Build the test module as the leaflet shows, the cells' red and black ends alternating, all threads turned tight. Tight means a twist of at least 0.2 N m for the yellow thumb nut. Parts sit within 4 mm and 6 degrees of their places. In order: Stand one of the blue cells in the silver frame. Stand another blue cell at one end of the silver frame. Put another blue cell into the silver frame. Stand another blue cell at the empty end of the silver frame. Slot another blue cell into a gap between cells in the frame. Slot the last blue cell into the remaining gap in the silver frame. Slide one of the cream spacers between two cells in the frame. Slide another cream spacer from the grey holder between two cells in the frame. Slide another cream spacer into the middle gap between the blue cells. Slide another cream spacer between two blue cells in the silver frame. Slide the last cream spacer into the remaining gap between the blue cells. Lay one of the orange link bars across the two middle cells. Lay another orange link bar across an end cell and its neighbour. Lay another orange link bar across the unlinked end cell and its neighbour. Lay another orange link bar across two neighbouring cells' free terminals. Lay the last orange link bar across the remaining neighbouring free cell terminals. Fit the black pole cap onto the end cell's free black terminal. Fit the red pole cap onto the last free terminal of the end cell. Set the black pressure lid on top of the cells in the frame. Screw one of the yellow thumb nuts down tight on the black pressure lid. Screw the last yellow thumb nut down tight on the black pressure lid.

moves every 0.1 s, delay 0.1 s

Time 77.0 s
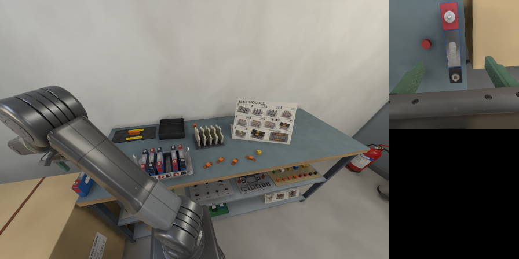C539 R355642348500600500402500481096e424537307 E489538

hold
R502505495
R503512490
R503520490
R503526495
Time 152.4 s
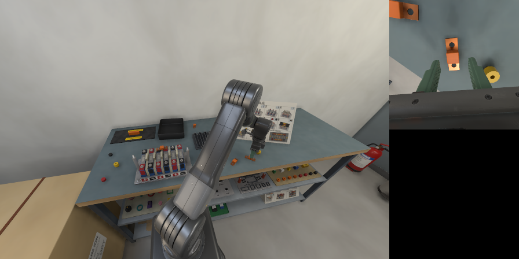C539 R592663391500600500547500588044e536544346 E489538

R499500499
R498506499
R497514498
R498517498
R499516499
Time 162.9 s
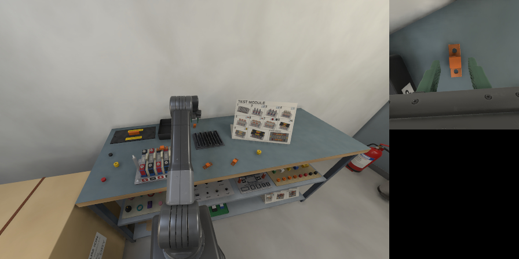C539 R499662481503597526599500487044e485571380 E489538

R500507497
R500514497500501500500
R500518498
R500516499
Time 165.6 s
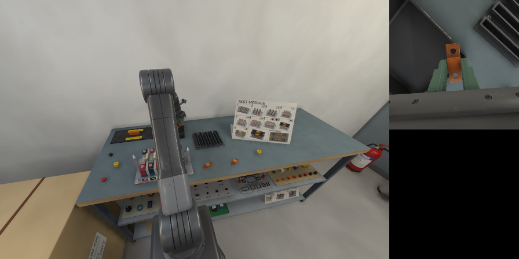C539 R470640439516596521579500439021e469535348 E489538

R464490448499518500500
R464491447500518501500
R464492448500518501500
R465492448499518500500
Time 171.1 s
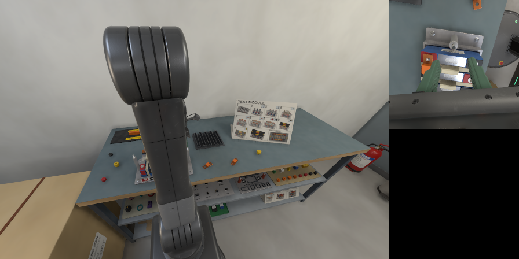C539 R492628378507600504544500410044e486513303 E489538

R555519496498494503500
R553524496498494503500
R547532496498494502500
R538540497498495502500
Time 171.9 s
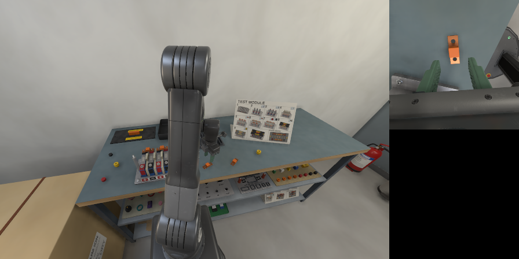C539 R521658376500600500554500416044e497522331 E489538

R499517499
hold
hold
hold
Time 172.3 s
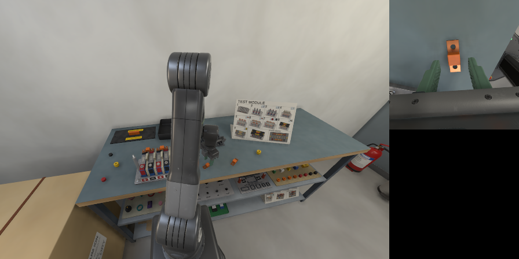C539 R521663376500600500554500416044e497524335 E489538

hold
R500500499
hold
R499500499
hold
R499500499
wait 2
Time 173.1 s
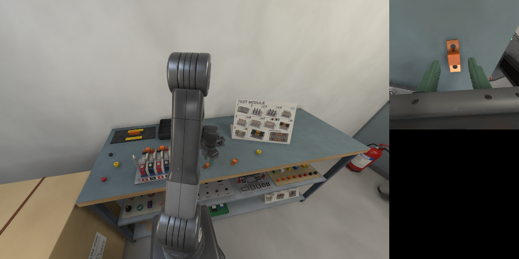C539 R521663376500600500554500416044e497524335 E489538

R499507498
R499515498
R499518499
R499516500
R499509499
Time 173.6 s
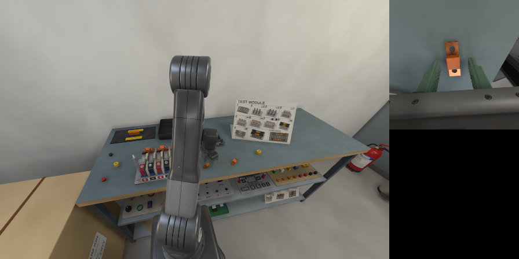C539 R520669375500600500554500416044e498528341 E489538

R500503499
hold
R500499499500499500471
hold
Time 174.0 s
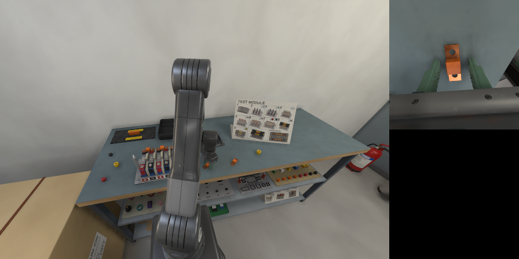C539 R520671375500600500554500416044e498528342 E489538

hold
hold
hold
hold
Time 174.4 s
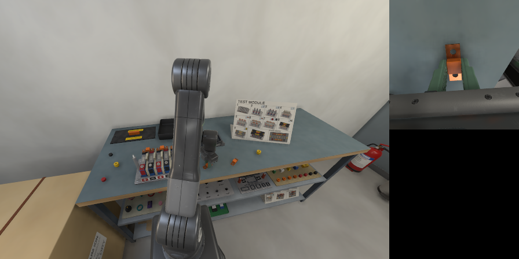C539 R520671375500600500555500416021e498528342 E489538

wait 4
R499499499
hold
hold
hold
R500488499
R499474499
R496460498500501500500
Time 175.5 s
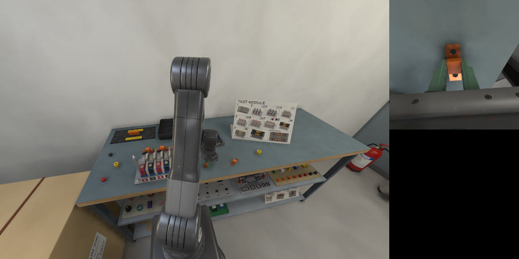C539 R520666375500600500555500416021e497525337 E489538

R490451497500502500500
R480449494500503500500
R469453491500504500500
R459461489500506501500
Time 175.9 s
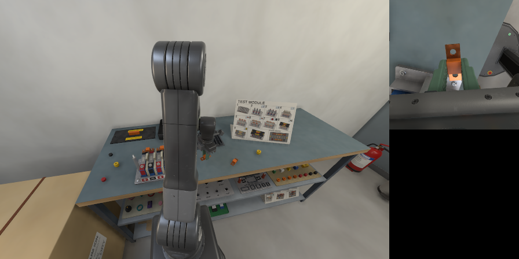C539 R512645373501600501551500414021e491516316 E489538

R452469488500507501500
R447477487499508501500
R444483486499508501500
R443489486500509501500
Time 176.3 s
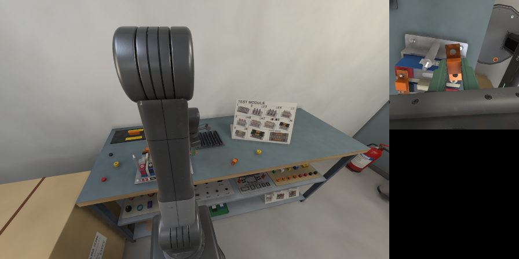C539 R490634368500600500541500409021e486512300 E489538

R443493485500509501500
R442496486500509501500
R442499486500509501500
R443502486500508501500
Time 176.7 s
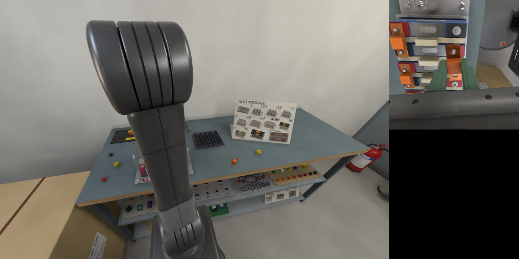C539 R465631362501600501528500404021e484512294 E489538

R447504487499508501500
R459504490499506501500
R472504494500504501500
R486503497
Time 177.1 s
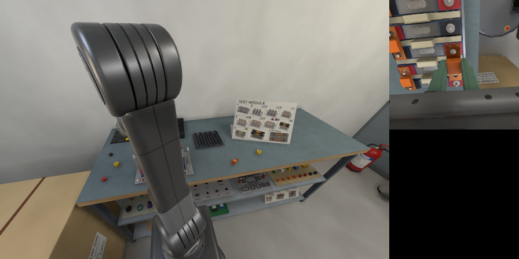C539 R448633357500600500519500402021e480512296 E489538

R496501499
hold
hold
hold
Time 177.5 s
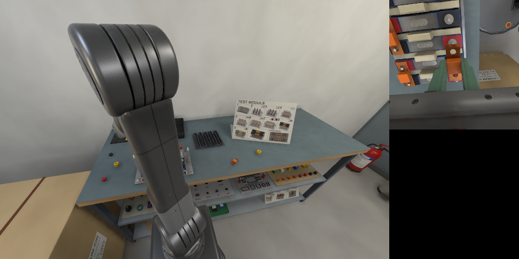C539 R447633357500600500519500402021e479512296 E489538

hold
R501500500
hold
R501500500
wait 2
R501507500
R501515500
R500517500
R500515501
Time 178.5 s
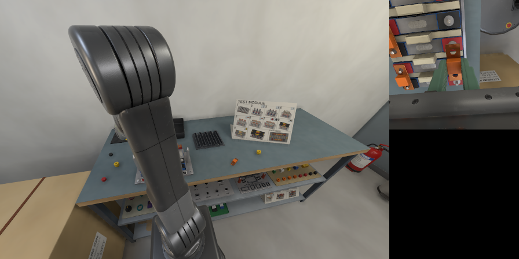C539 R447637357500600500519500402021e476513300 E489538

R501512500
R501509500
R501507499
R500506500
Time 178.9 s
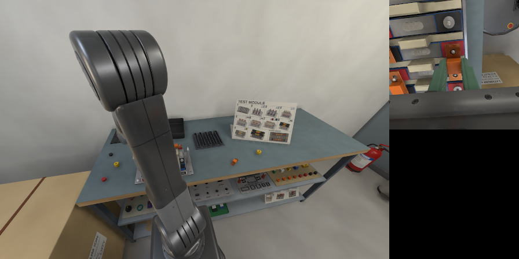C539 R447643357500600500519500402021e473514303 E489538

R500503500
hold
hold
R500500500
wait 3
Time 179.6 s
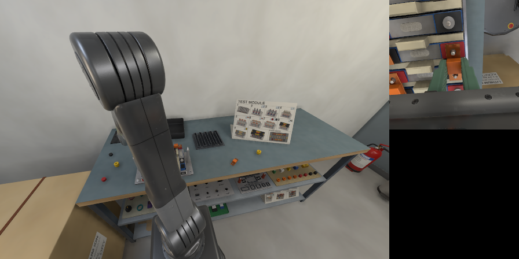C539 R447643357500600500519500402021e473514303 E489538

R501500500500500500510
R501500500500500500509
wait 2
R500496499
R501485499
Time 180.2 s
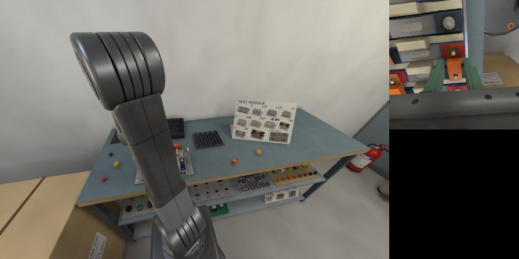C539 R447643357500600500519500402030e473514303 E489538

R505474500
R513465502500498500500
R525464505500496500514
R541473509500494500500
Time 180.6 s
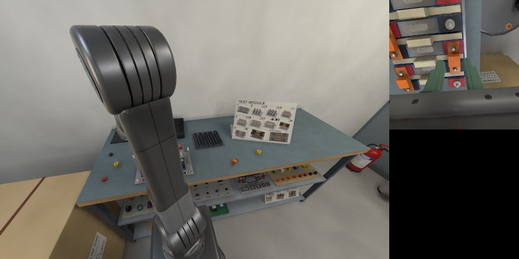C539 R450631358500600500521500402030e482512294 E489538

R552486511500492500500
R557497512500491499500
R559505512500491499500
R559511513500491499500
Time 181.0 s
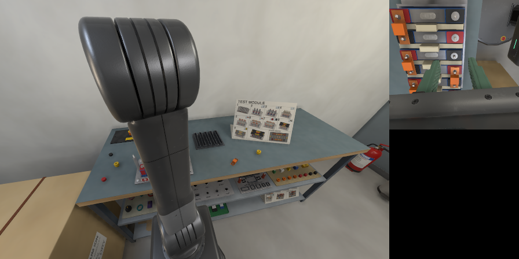C539 R473626363499600500532500405044e487511291 E489538

R559515513500491499500
R558517513500491499500
R558519512500491499500
R557521512500491499500
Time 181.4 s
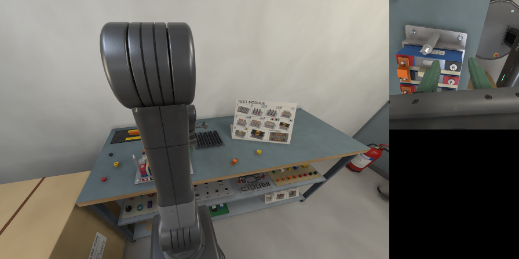C539 R498632369499600500545500411044e489512302 E489538

R557522512500491499500
R556523512500491499500
R556524512501491498500
R555525511501491498500
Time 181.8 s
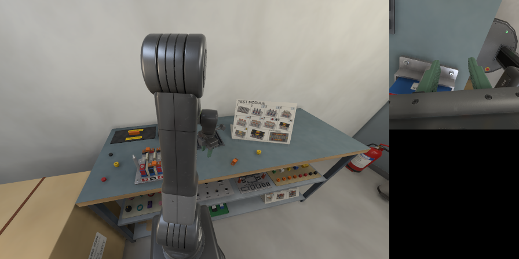C539 R522642374499600500556500417044e497517318 E489538

R555526511500492499500
R555527512500492499500
R554527511500492499500
R551527510500492499500
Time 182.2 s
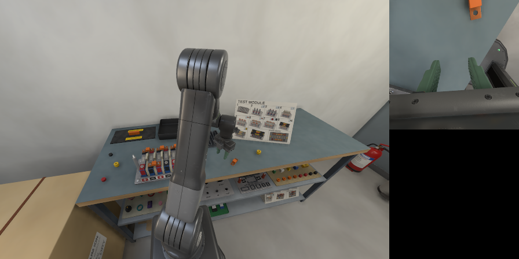C539 R545653379499600500566500425044e510525333 E489538

R545524509500492499500
R534519507501494499500
R521512504501497499500
R509505501
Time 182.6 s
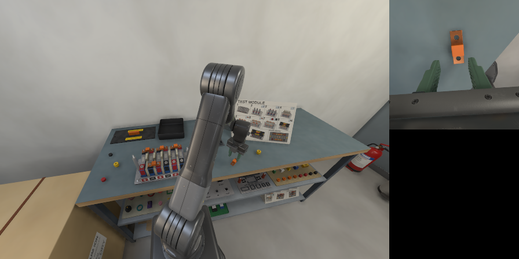C539 R563662383500600500573500432044e521533341 E489538

R502501500
R499500499500500500500
hold
hold
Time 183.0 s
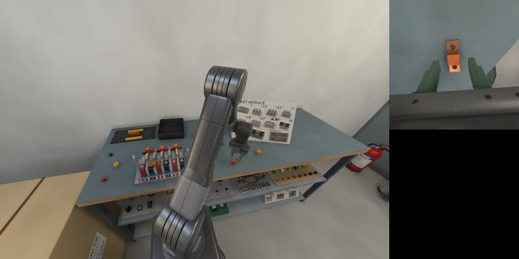C539 R564663383500600500573500432044e522533341 E489538

hold
hold
R498498499
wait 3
R499508498
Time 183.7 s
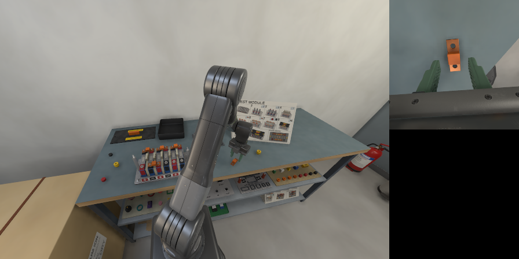C539 R564663383500600500573500432044e521533341 E489538

R498516498
R498518499
R498515499
R499509499
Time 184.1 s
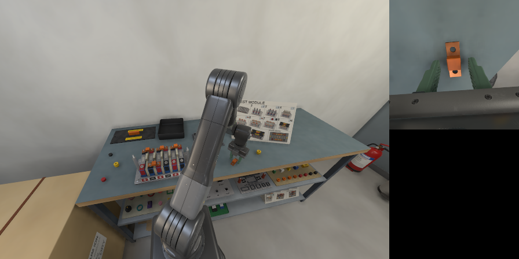C539 R563670383500600500573500432044e523537345 E489538

hold
hold
R499499499500500500471
hold
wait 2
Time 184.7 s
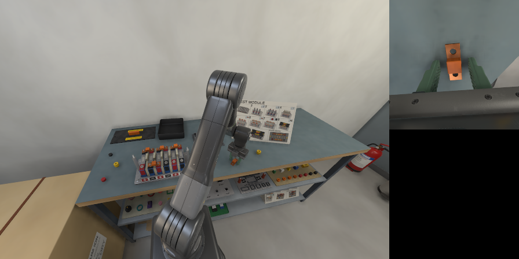C539 R564671383500600500573500432044e524537346 E489538

hold
hold
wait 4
R499488498
R496476498
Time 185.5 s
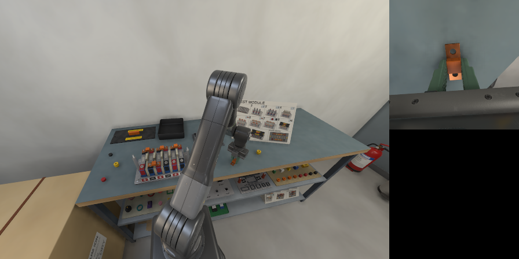C539 R563670383500600500573500432021e523536344 E489538

R483466495500503500500
R469463492500506500500
R457465490500508500500
R450470489500510500500
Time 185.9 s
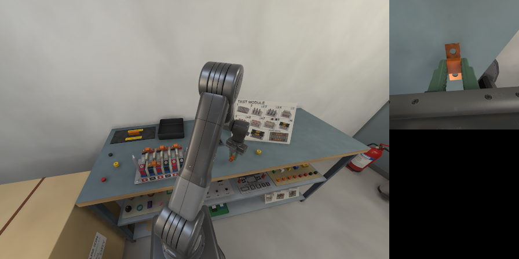C539 R554656381500600500569500428021e512526334 E489538

R447474488500510500500
R446476487500510501500
R444478487500511501500
R443481487500511501500
